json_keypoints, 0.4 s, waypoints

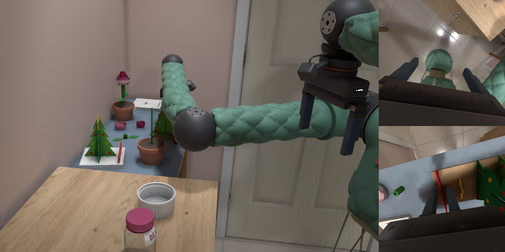R 529 -748 40, 0 0 -100, 45 89 0, 24. L 480 53 301, 0 0 -100, 0 -100 0, 110. Base. Camera 948 536 568, -34 -86 -39, -94 35 5
{"right": {"points": [528.8, -748.1, 159.8, 519.3, -767.5, 39.7, 538.8, -728.4, 39.8]}, "left": {"points": [480.7, 52.3, 421.0, 480.4, -12.5, 300.8, 480.4, 117.5, 301.1]}, "base": [0.0, 0.0, 0.000]}

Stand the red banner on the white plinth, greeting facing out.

{"right": {"points": [528.3, -747.8, 155.0, 524.3, -756.7, 34.9, 533.3, -738.8, 35.0]}, "left": {"points": [480.0, 53.0, 421.7, 479.8, -11.8, 301.6, 479.8, 118.2, 301.7]}, "base": [0.0, 0.0, 0.001]}
